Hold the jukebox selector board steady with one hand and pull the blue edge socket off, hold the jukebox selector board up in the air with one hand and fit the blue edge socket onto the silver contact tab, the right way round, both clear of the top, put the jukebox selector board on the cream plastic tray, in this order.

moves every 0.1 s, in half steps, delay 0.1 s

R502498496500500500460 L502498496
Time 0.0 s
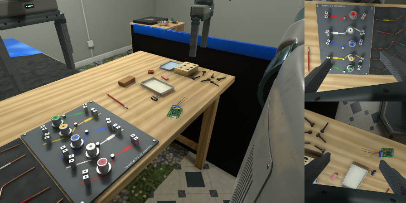C533 R545562440500600500448500414128e626490414 L430549355500600500449500414128e422496271

R500498496500494500460
R500498496500486500460
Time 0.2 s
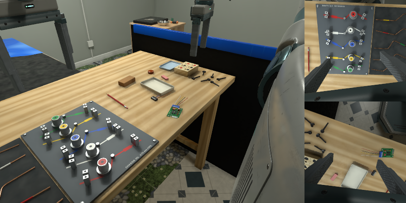C533 R545562440500600500448500414098e626490414 L430549355500600500449500414128e422496271

R496502491502470501480
R490508484503454499500
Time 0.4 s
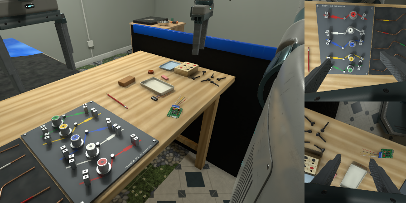C533 R545562440500600500452500412067e626490414 L431549355500600500449500414128e422496271

R480518472503438499500
R471528456501426498500
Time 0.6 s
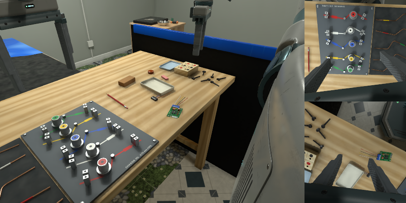C533 R544563439500600501463501407067e626492415 L431549355500600500449500414128e422496271

R458540441501420498500
R449552429501416498500
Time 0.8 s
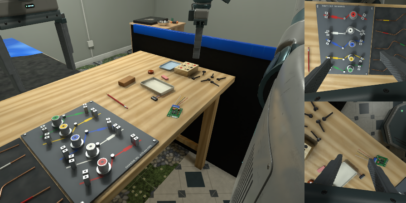C533 R541565436501600501483501402067e625494417 L431549355500600500449500414128e422496271

R442564419503414499500
R439574413501414498500
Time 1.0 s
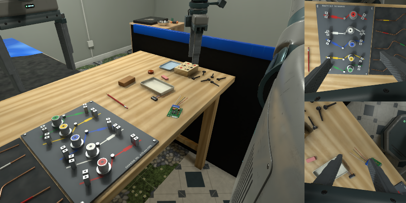C533 R537569430501600502505501400067e622496420 L430549355500600500449500414128e422496271

R437582412501414498500
R437590412501414498500
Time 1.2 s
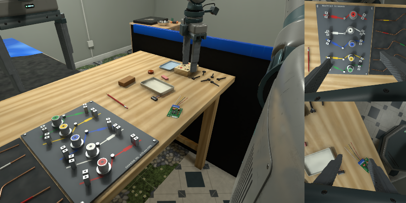C533 R533575424502600503529502404067e617496423 L430549355500600500449500414128e422496271

R440598416501414498500
R445604423501414498500
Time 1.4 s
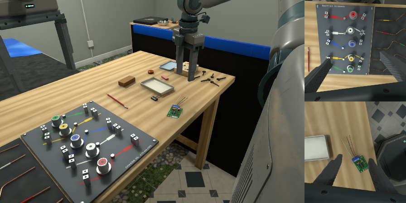C533 R528583417502600504550502413067e610494425 L430549355500600500449500414128e422496271

R455602434498416499500
R465598449498422499500 L501498498
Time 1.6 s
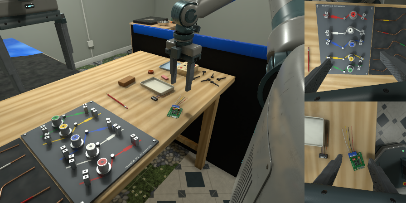C533 R523591412503600505569502427067e601493428 L430549355500600500449500414128e422496271

R477584466498434499500
R488566478498450499500
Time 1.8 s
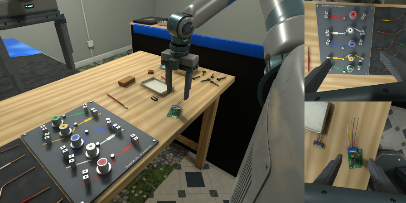C533 R521599408503600505582500443067e592493430 L430549355500600500449500414128e422496271

R495544488500466500500
hold
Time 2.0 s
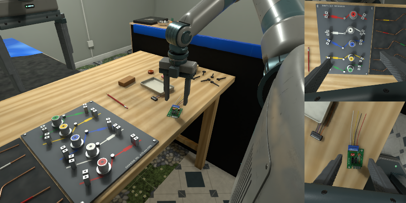C533 R520604406503600505589500455067e587494431 L430549355500600500449500414128e422496272

hold
hold
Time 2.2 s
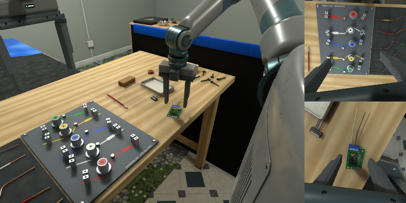C533 R520606406502600505592500460067e585495432 L430549355500600500449500414128e422496272

hold
hold
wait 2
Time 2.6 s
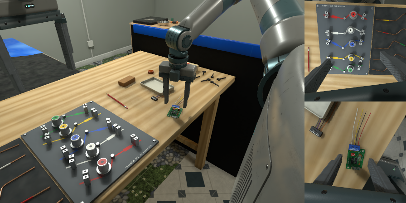C533 R519606406502600505592500460067e585495432 L430549355500600500449500414128e422496271

R502496496
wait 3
R501506498500500500494
R502516501
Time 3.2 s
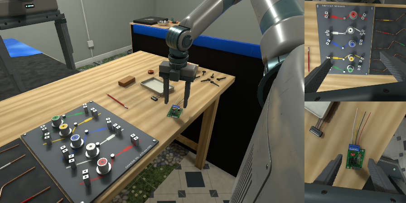C533 R520606406502600505592500460067e585495432 L430549355500600500449500414128e422496272

R504530502
R505538503
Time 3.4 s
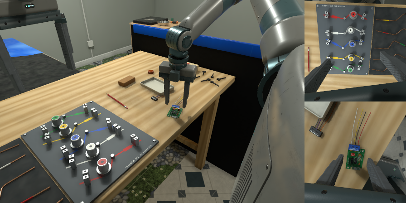C533 R520607406502600505592500460061e585496433 L430549355500600500449500414128e422496272

R505540503
R503534499
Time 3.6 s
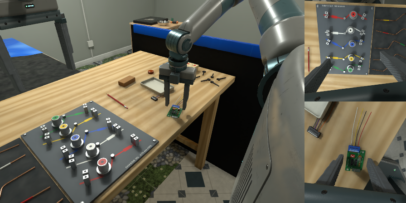C533 R520610406502600505592500460061e584497433 L430549355500600500449500414128e422496272

R501526498
R501516498
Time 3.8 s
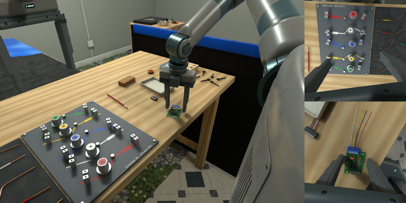C533 R520613407502600505592500460061e583499434 L430549355500600500449500414128e422496272

R501510498
R501506498
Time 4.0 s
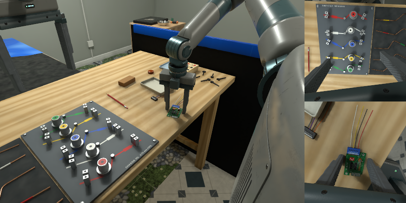C533 R520615407502600505592500460061e582499435 L430549355500600500449500414128e422496272

hold
hold
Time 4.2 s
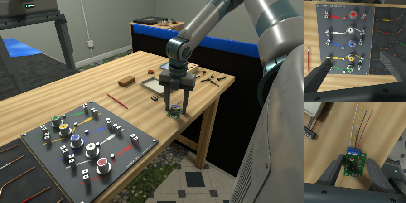C533 R520615407502600505592500460061e581500435 L430549355500600500449500414128e422496272

hold
R501500498499500502460
R501498498499500502460 L501498498501500498460
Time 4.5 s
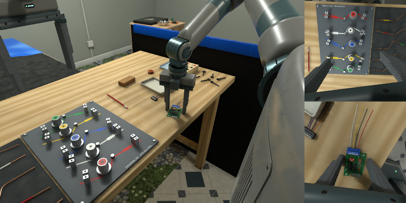C533 R520615407502600505592500460061e581500435 L430549355500600500449500414128e422496272

R501488498500500500460 L506500501507502495460
R499474497500500500500 L516502508513506487460
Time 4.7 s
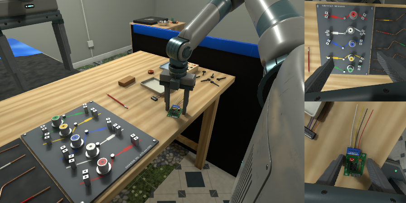C533 R520615407502600504592500460061e582500435 L430549355500600500449500414098e422496272

R494454495496492503500 L539508524524510479460
R488438492492484507500 L566516542531514469460
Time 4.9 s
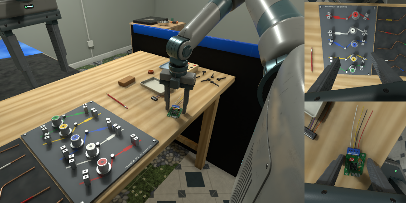C533 R520614407502600504592500460059e583499434 L432550356504600504447505415064e421497270

R482432491486466515460e581520496 L594526561537516467477
R478430491481452524479 L612532575538516465500
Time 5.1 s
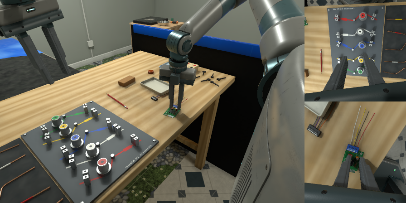C533 R519609406500600502593501464007e586498434 L437551360512599512445516418027e419500269

R472432488477440531500 L623536580536514469500e484570523
R469432486477436536500 L627538585533512470500e490572533
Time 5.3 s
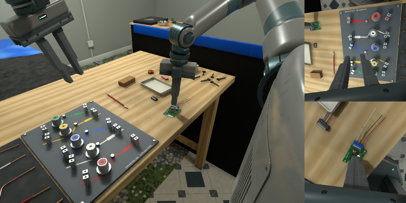C533 R517603406493600496597506477000e593501433 L445554366521595521444529423026e417506269

R465436485480434539500 L626540584532512472500e495572540
R465438485481434542500 L624542583531510473500
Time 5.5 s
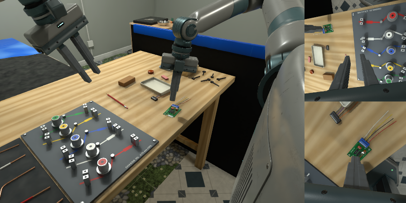C533 R515598405485598488599514493000e602507433 L455557373529591528444540428026e416511272

R465444485484436546500 L622544582532510476500
R466448487487436547500 L621546584532510476500
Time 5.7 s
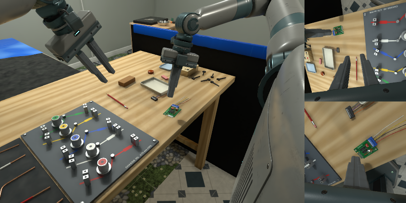C533 R512594404477595479596525510000e608514434 L464560379536587534445550433026e416516275

R469454486490438551500 L619550583534510477500
R472460488493440553500 L615552583534510477500e514600552
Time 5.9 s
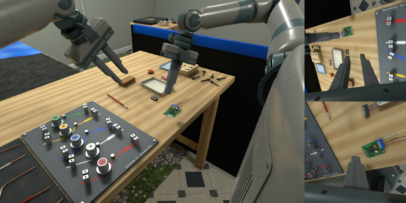C533 R509590403469591471589538525000e613521434 L474564386542581540446558439026e416522279

R477468488496446552500 L605554576531508480500e520590553
R483474489497454550500 L594552568524506483500
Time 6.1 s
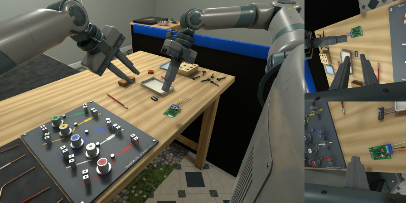C533 R507587402462585464578550537000e616528433 L482568393548575546449567446026e417530283

R489482490499464542500 L572548552517504488500
R493488492500472531500 L552540540
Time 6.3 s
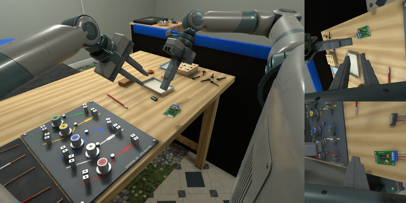C533 R506585402456580458565560546000e619535433 L490573398552569549451572451026e419536287

R496492494499484520500 L528524523
L515512510
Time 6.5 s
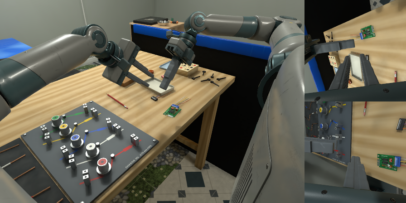C533 R505584401453576455556565550000e621541432 L494576402554567551452574453026e420540290

hold
hold
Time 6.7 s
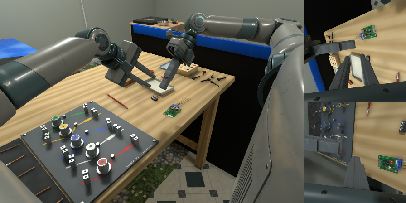C533 R505584401452574453554567551000e622543432 L495577403554567551452574454026e421542292

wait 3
L502498496
L503496495
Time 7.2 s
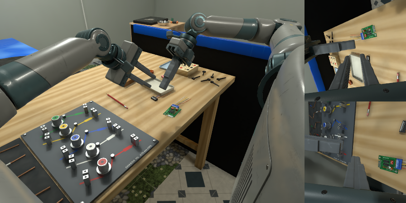C533 R505584401452574453554567551000e622543432 L495577403554567551452574454026e421542292

hold
hold
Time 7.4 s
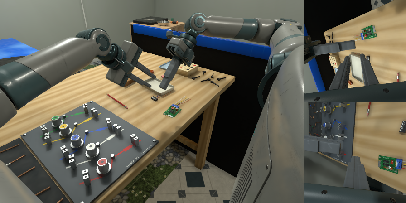C533 R505584401452574453554567551000e622543432 L495577402554567551452574454026e421542292

hold
R501498498501504494540 L485498472
R503500499500512487540 L471498447
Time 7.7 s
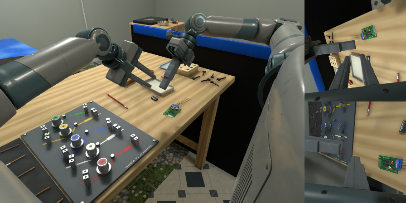C533 R505584401452574453554567551000e622543432 L495577402554567551452574454026e421542292

R506504501499522475540 L456498424
R509508500498534465531 L453498420e459504426
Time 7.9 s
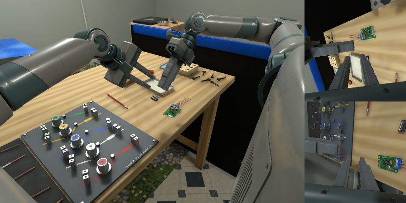C533 R505584401453575454556566550037e621541432 L493577400554567551452574454026e420542289

R515512505498544454500 L465498440
R521518506500554451500 L482498464
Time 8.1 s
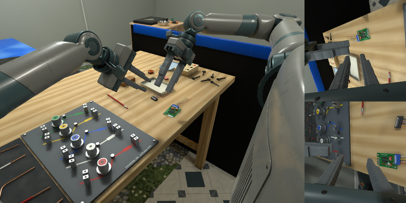C533 R505585402455579457565561545068e620538432 L489577393554567552452575454026e416543283

R527524509501558449500
R529528510503562450500e460418504
